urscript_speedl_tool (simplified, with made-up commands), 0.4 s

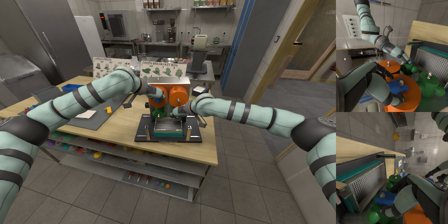R 50 392 462, 1 74 68, -100 1 1, 29, tips 12 11 105, 12 67 106, 5 37 60. L -52 290 464, 2 73 69, -100 0 3, 30, tips 12 -9 104, 13 -68 106, 5 -36 60. Base. Camera 547, 0 63 78, 100 0 0

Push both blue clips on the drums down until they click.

right: speedl(in_tool([-0.050, -0.005, -0.049, 0.00, 0.10, 0.03]), a=5)
right: rq_move(163)
right: set_thumb([0.000, 0.000, 0.000])
right: set_index([0.000, 0.000, 0.000])
right: set_middle([0.000, 0.000, 0.003])
left: speedl(in_tool([-0.051, 0.004, -0.049, -0.01, 0.13, -0.02]), a=5)
left: rq_move(164)
left: set_thumb([0.000, -0.003, 0.000])
left: set_index([0.000, 0.000, 0.000])
left: set_middle([0.000, -0.001, 0.004])
set_base([0.000, 0.000, 0.000])
